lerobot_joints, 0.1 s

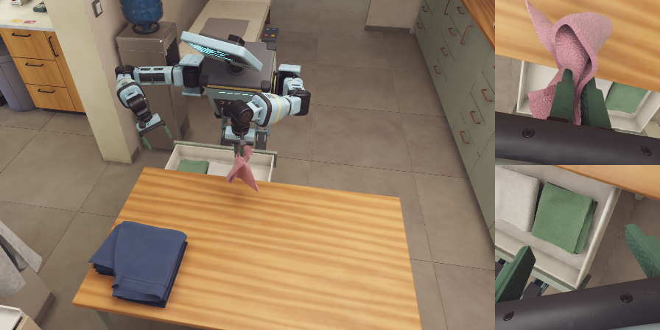R joints 129 83 -91 121 -72 74 -172, 431 -324 909, 12 41 -90, 52 -81 -29, 98. L joints 142 15 -89 60 -74 102 -129, 612 100 1051, 1 -6 -100, 6 -100 6, 9. Torso joints 332. Base. Camera 1671 326 2033, -71 -13 -69, -17 98 0
{"right_j1.pos": 129.0, "right_j2.pos": 82.6, "right_j3.pos": -91.1, "right_j4.pos": 121.5, "right_j5.pos": -71.7, "right_j6.pos": 73.6, "right_j7.pos": -172.2, "right_grip.pos": 90, "left_j1.pos": 141.7, "left_j2.pos": 14.9, "left_j3.pos": -88.8, "left_j4.pos": 60.0, "left_j5.pos": -74.4, "left_j6.pos": 101.6, "left_j7.pos": -128.9, "left_grip.pos": 8, "t1.pos": 331.7, "forward.pos": 0.0, "left.pos": 0.0, "turn_left.pos": 0.0}

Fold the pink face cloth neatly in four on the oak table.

{"right_j1.pos": 129.1, "right_j2.pos": 82.6, "right_j3.pos": -91.1, "right_j4.pos": 121.5, "right_j5.pos": -71.7, "right_j6.pos": 73.7, "right_j7.pos": -172.2, "right_grip.pos": 90, "left_j1.pos": 144.6, "left_j2.pos": 15.3, "left_j3.pos": -91.6, "left_j4.pos": 57.6, "left_j5.pos": -73.4, "left_j6.pos": 104.9, "left_j7.pos": -133.2, "left_grip.pos": 4, "t1.pos": 331.3, "forward.pos": 0.1, "left.pos": -0.1, "turn_left.pos": 0.0}
